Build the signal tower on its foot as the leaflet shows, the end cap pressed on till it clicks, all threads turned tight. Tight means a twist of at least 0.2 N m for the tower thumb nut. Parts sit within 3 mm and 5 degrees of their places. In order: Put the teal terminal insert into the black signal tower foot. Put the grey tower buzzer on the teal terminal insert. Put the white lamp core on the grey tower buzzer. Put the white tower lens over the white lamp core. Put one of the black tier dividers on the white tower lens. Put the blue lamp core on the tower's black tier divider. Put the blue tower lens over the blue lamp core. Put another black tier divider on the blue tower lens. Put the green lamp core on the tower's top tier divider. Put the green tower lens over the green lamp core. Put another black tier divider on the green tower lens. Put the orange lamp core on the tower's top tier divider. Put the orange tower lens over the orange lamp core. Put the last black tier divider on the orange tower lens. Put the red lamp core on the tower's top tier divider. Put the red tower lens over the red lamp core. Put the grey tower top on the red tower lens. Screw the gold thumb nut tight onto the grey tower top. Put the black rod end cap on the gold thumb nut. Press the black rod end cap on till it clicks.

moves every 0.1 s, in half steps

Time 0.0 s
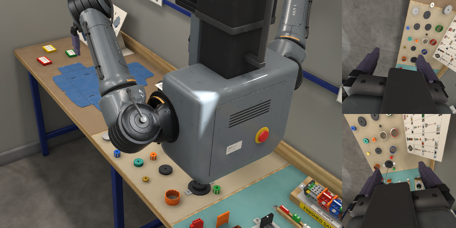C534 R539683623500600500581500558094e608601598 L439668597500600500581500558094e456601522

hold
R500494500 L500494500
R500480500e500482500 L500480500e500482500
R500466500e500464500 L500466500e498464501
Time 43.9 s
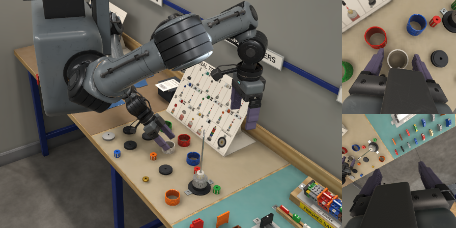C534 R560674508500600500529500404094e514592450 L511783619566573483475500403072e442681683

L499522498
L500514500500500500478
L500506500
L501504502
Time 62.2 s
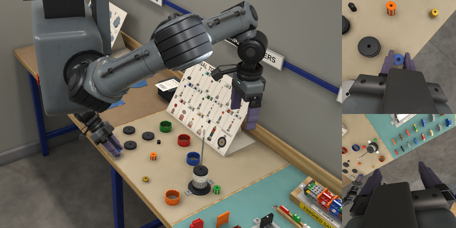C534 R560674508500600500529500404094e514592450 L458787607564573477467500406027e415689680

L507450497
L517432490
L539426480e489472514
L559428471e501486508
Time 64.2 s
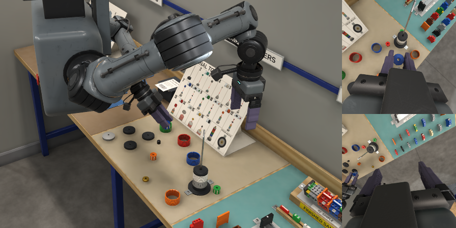C534 R560674508500600500529500404094e514592450 L509730579565572477466500406027e453682678

L522482490e576500459
L524482489501498502500e580492458
L525482491e575478462
L538470483e592452456
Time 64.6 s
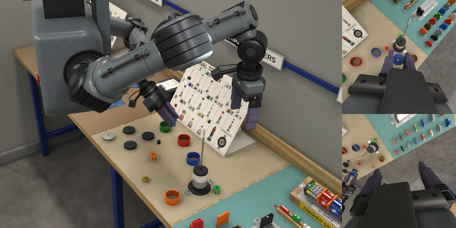C534 R560674508500600500529500404094e514592450 L515725577565573477467500406027e470680670

L556454473e610414446
L569454467e596398450
L565468469e562416463
L559482469
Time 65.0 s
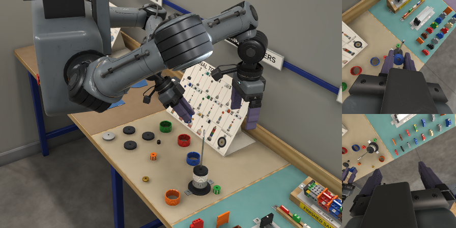C534 R560674508500600500529500404094e514592450 L527717570564573478467500406027e489661660

L556494468
L550504471
L546510475
L536510482
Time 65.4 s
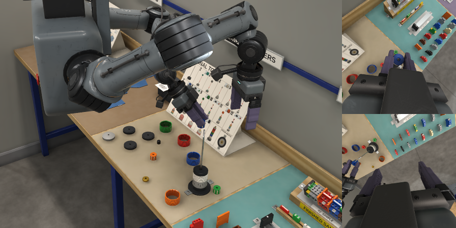C534 R560674508500600500529500404094e514592450 L540718563564573477467500406027e493662655

L521508488e500518491
L510504493e499514492
Le499506498
hold
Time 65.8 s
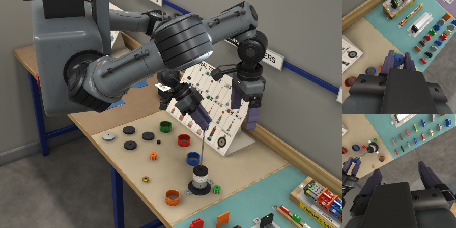C534 R560674508500600500529500404094e514592450 L542718562564573477467500406027e493664653

hold
L498502501
L498508501
L498514501
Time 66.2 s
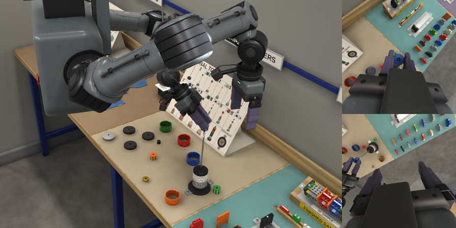C534 R560674508500600500529500404094e514592450 L542719562564573477467500406027e493665654

L500520500
L500526500
L500544500
L500566500e482530508
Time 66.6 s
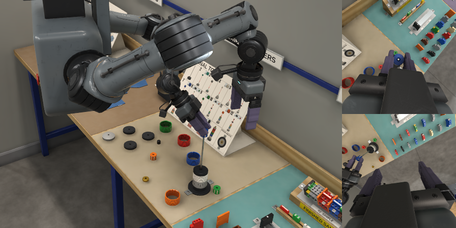C534 R560674508500600500529500404094e514592450 L542728562564573477467500406027e491669655

L500584500e480530509
L498594501e481528506
L498596501e488522499
L500594500e496520491
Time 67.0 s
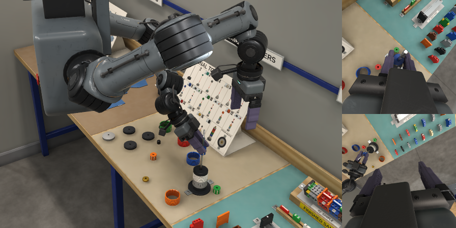C534 R560674508500600500529500404094e514592450 L542749562564573478467500406027e487675655

L500582500e499520487
L500568500e502518484
L498552501e502514486
L499536498e501510488
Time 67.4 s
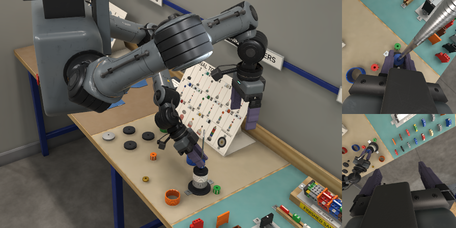C534 R560674508500600500529500404094e514592450 L542761562564573477467500406027e487679652

L500524500e499508494
L500516500500500500513e500504496
L498508501
hold
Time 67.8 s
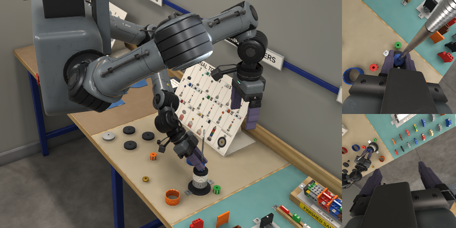C534 R560674508500600500529500404094e514592450 L542765562565573477467500406027e487680651

hold
hold
hold
hold
hold
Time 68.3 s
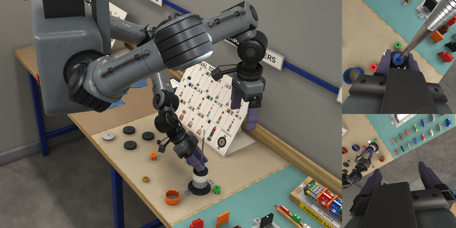C534 R560674508500600500529500404094e514592450 L542765562564573477467500406040e487680651

L488500503500500500532
L474502510
L453502521
L439504536e482486534
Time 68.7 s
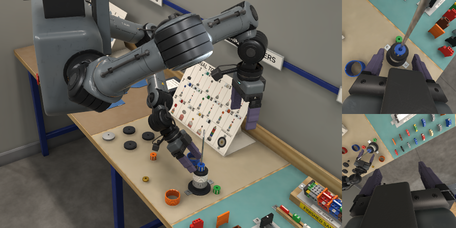C534 R560674508500600500529500404094e514592450 L534765566564573477467500406072e485680654

L455514562500504500500
L484524582500506500500e455488560
L509528593500506500500e438500563
L521532591500506500500e440502553
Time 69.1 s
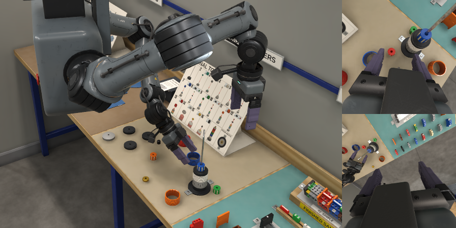C534 R560674508500600500529500404094e514592450 L532771584563573475463500407072e476678666

L527532584500506500500e459494536
L524534573500506500500e477492521
L518534555500504500500
L512532541500504500500e485510507
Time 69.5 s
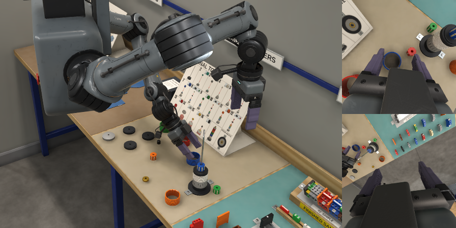C534 R560674508500600500529500404094e514592450 L536777597562573473460500408072e470677672

L506524524e482516504
L504516514e486514502
L502508505e494508501
Le498502501
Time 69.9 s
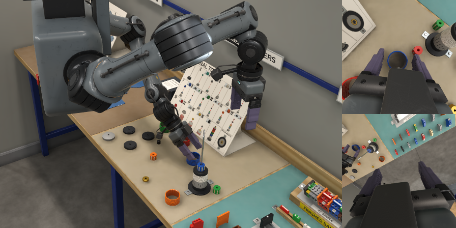C534 R560674508500600500529500404094e514592450 L537781601562573472459500409072e467680672

hold
hold
L499508498
L497516499
L497522499
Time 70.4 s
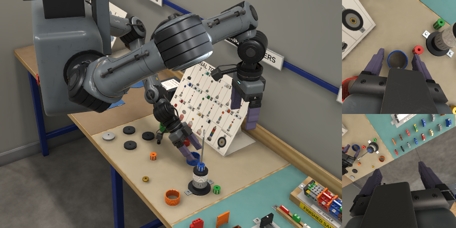C534 R560674508500600500529500404094e514592450 L537783601562573472459500409072e467681672

L500526500
L500522500
L499514498500500500478
L500506500
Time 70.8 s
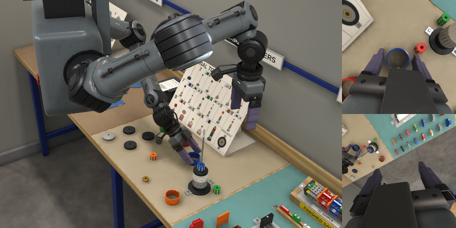C534 R560674508500600500529500404094e514592450 L537787601562573472459500409072e467684670

L501502502
L501502502
hold
hold
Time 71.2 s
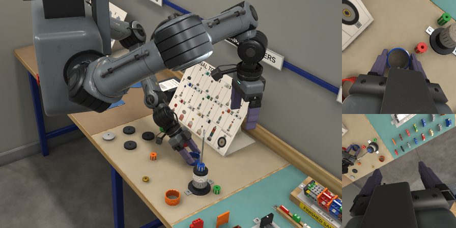C534 R560674508500600500529500404094e514592450 L537788601562573472459500409055e467684669

hold
hold
L500488500
L500474500
L503448497e500468520
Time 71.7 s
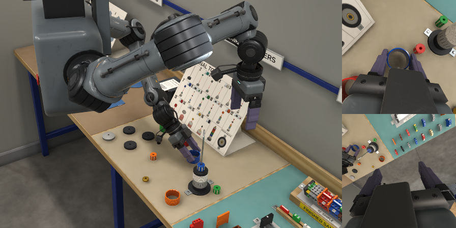C534 R560674508500600500529500404094e514592450 L537784601562573472459500409055e467682671

L503428492e500458524
L503414483500498500500e498454525
L504406474e502458519
L505404467500498500500e508458514
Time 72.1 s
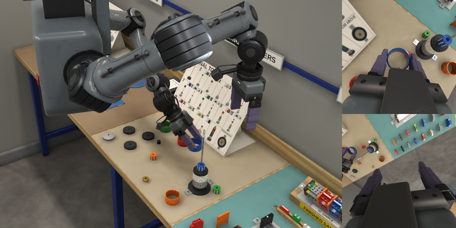C534 R560674508500600500529500404094e514592450 L538764596563573473460500408055e467673676

L507404466500496500500e512460508
L505404467501496502500e517460503
L504404465501496502500e522462499
L506404464500496500500e528462494
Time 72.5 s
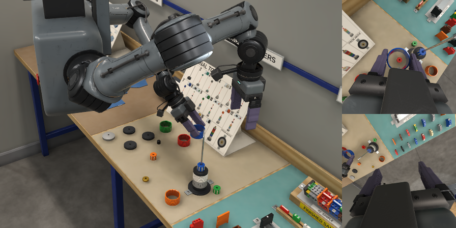C534 R560674508500600500529500404094e514592450 L539742589563573475463500407055e470664677

L506404464500496500500e536456488
L507406466e541452479
L506408464500496500500e548450470
L505424458e553456463
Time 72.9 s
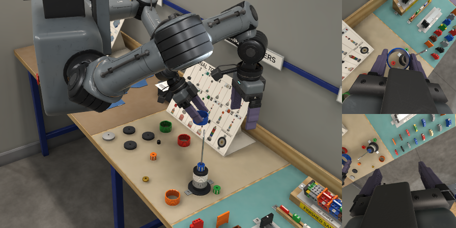C534 R560674508500600500529500404094e514592450 L540722581564573476465500406055e479654673

L507444451501498502500e559462450
L508468444501498502500
L509488441500498500500
L507502442500498500500
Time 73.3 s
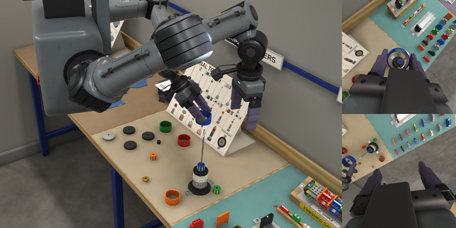C534 R560674508500600500529500404094e514592450 L541716569564573477466500406055e491649661

L505510452
L505510467
L503506481
L500502491
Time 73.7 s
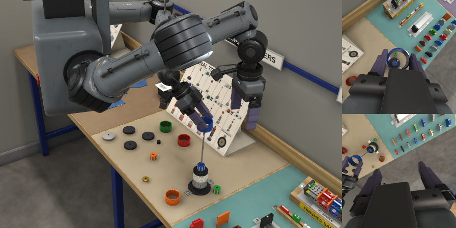C534 R560674508500600500529500404094e514592450 L542718562564573477467500406055e496651653

hold
hold
hold
L501512502e499502503
L501528502e497510503
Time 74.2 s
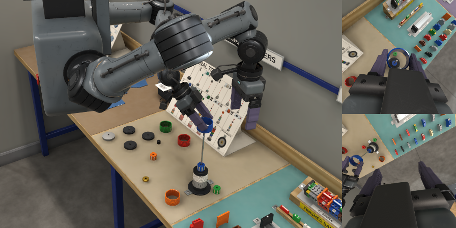C534 R560674508500600500529500404094e514592450 L542718562564573477467500406055e497651652

L500552500e494530505
L498574501e488546508
L498590501e487550506
L500598500e489546500
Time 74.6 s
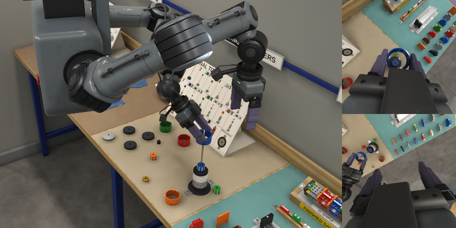C534 R560674508500600500529500404094e514592450 L542734562564574478467500406055e495660653

L499600498e494540492
L499596498e498536486
L498586501e501530482
L498572501e503524481
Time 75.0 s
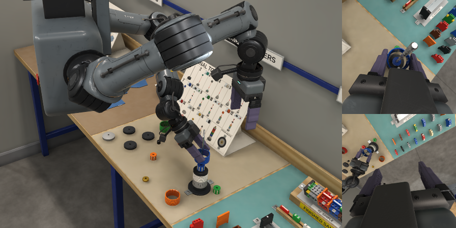C534 R560674508500600500529500404094e514592450 L542755562564574478467500406055e494668650

L500554500
L500538500
L500526500
L500516500500500500513
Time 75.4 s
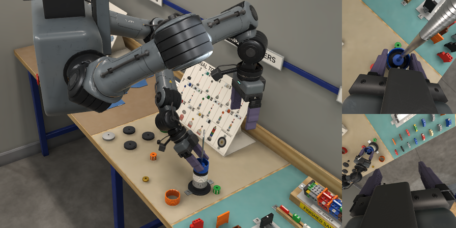C534 R560674508500600500529500404094e514592450 L542764562564573478467500406055e494672647

hold
L500502500
L500502500
hold
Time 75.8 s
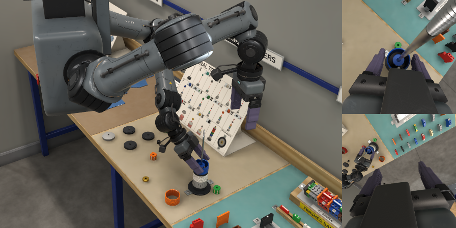C534 R560674508500600500529500404094e514592450 L542765562564573478467500406068e494672647

hold
hold
hold
L489500505500500500504
L474500510
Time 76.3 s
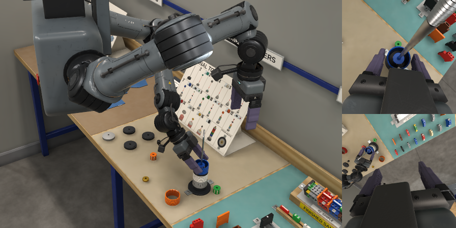C534 R560674508500600500529500404094e514592450 L540766563564573478467500406068e494672647

L450500520
L430502529e472508539
L419506543e451520557
L416512553e435530564
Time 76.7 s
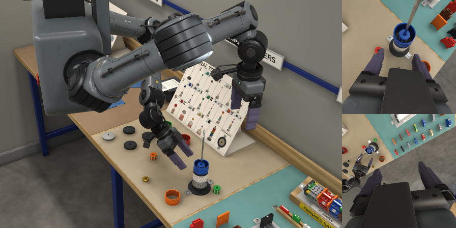C534 R560674508500600500529500404094e514592450 L525766571564574478467500406072e487674656

L420514562499500498500e425530567
L425518567e415530564
L426518570e401530562
L427518572e387528562
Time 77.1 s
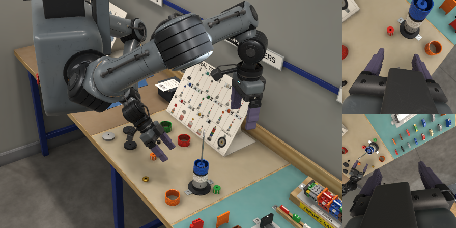C534 R560674508500600500529500404094e514592450 L508770586564574478467500406072e469681670

L425520573e377520558
L427520572e373510548
L426518570e374498541
L426518570e378486535
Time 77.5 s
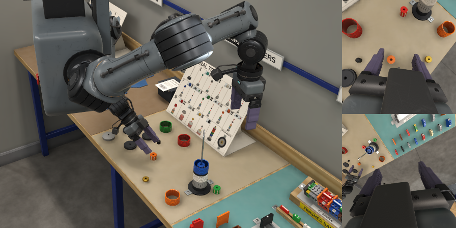C534 R560674508500600500529500404094e514592450 L492774602564573478467500406072e441683682

L427518572e389476526
L428520570e406470520
L435524564e427472513
L442526557
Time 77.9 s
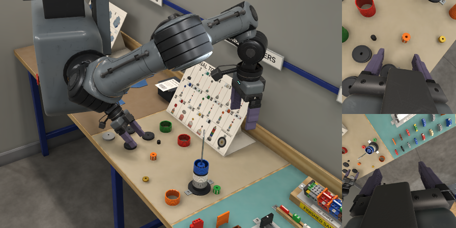C534 R560674508500600500529500404094e514592450 L478778616564573478467500406072e420677686

L455528542
L469530529
L482524519
L490516511
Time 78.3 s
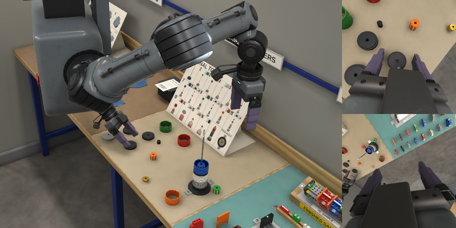C534 R560674508500600500529500404094e514592450 L471784623565573478467500406072e416676686

L495508504
hold
hold
hold
L502508499
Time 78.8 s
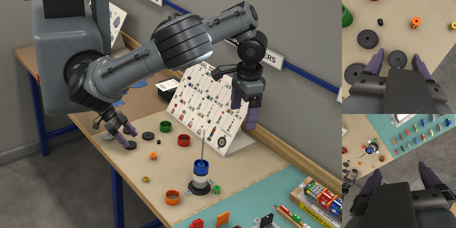C534 R560674508500600500529500404094e514592450 L470785623564573478467500406072e416677686

L504518498
L504520498
L502516499500500500478
L500510500
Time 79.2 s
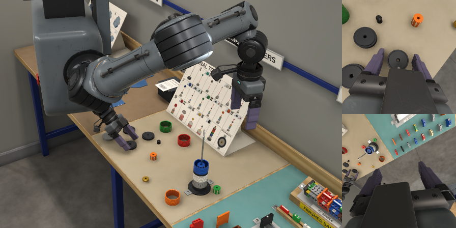C534 R560674508500600500529500404094e514592450 L471789623565573478467500406072e418679685

hold
hold
hold
hold
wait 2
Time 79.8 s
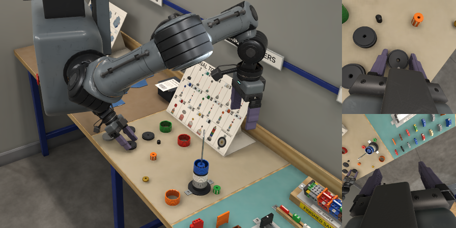C534 R560674508500600500529500404094e514592450 L471789623564573478467500406055e418680685

L500488500
L500474500
L505450498
L515430489
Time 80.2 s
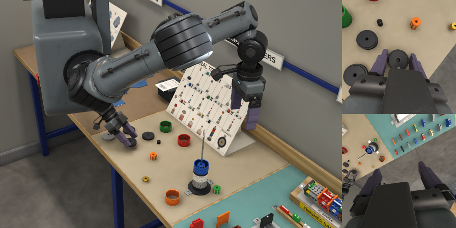C534 R560674508500600500529500404094e514592450 L471783623564573478467500406055e416676687

L533426472
L549428458e512482508
L561432451
L563434450
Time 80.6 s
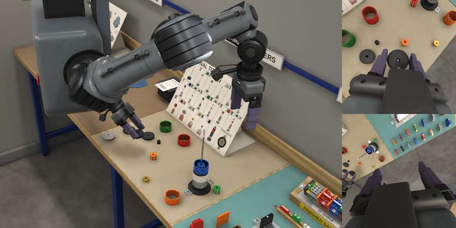C534 R560674508500600500529500404094e514592450 L479769616564573478467500406055e417671689

L560434449
L560434449
L562436448
L562436448
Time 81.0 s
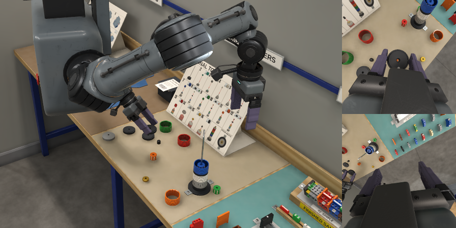C534 R560674508500600500529500404094e514592450 L494753603564573478467500406055e425673688

L562434448e570504495
L562436448498500501500
L558440452
L552444455e602482483
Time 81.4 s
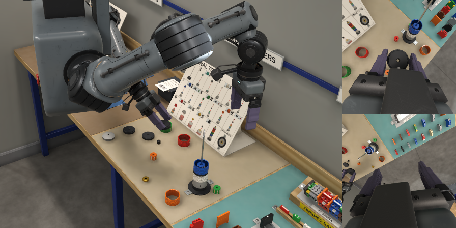C534 R560674508500600500529500404094e514592450 L506740593564573477467500406055e442673686

L548446456e620472470
L548448461e625468455
L549450463
L554448458
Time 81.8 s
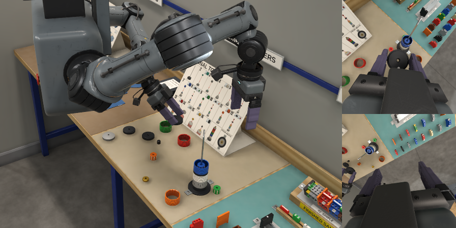C534 R560674508500600500529500404094e514592450 L518726582565572476466499406055e468667678

L558448454
L558460454
L553478457
L549492458e547486448
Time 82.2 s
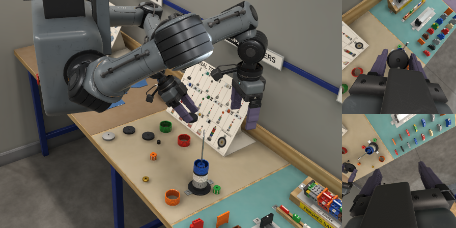C534 R560674508500600500529500404094e514592450 L531717572564573477467499406055e486661664

L546500460e536494453
L541508464502500499500e527504462
L534512469
L523510479
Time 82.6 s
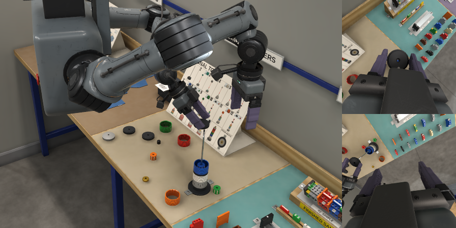C534 R560674508500600500529500404094e514592450 L540718564564573478467500406055e493661655

L513506490
L506502495
hold
hold
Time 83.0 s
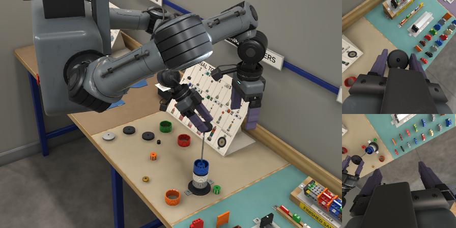C534 R560674508500600500529500404094e514592450 L542719562564573478467500406055e494662653

hold
L501506502
L501514502
L498524501
